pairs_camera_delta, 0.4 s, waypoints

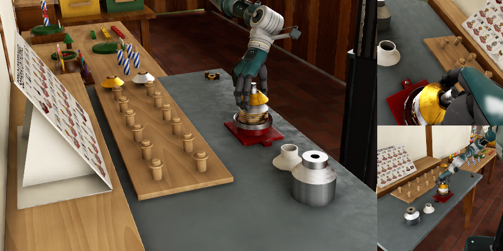R 180 -70 1369, 12 93 35, -67 34 -66, 72, tips 15 3 124, 24 91 125, 6 89 125, -10 41 63, -21 39 57. Base. Camera 615, -4 -91 -42

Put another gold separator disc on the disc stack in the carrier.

position x=+0 y=+10 z=+5 rotation rx=+0.0 ry=+0.0 rz=+0.1 grip=-3 thumb thumb_x=+0 thumb_y=+1 thumb_z=+0 index index_x=+0 index_y=-1 index_z=+0 middle middle_x=+0 middle_y=+0 middle_z=+0 ring ring_x=+0 ring_y=+0 ring_z=+0 little little_x=+0 little_y=+0 little_z=+0 | base forward=+0 left=+0 turn_left=+0.0
